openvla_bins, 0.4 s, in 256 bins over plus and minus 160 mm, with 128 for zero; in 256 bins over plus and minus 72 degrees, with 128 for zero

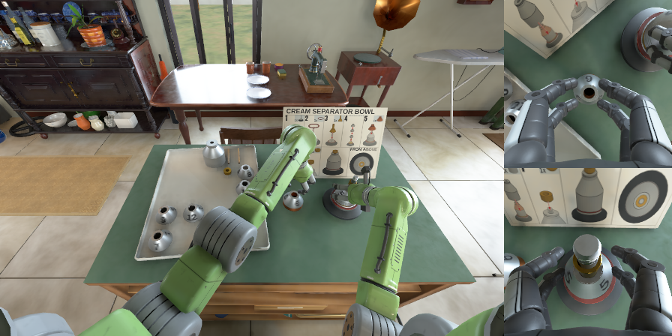R 357 83 777, -3 -1 100, 100 -3 3, 70, tips 19 -43 147, 18 43 147, -18 45 146, -18 -45 147. L 166 59 759, 18 52 84, 76 47 -45, 29, tips 18 23 146, 18 -23 147, -18 -23 147, -18 23 146. Base. Camera 693, 0 -70 -72

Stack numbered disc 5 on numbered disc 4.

128 128 128 128 128 128 203 128 114 128 128 142 128 128 144 133 128 112 133 107 123 114 128 129 126 60 128 128 128 128 128 128 128 128 128 128 128 128 128 128 128
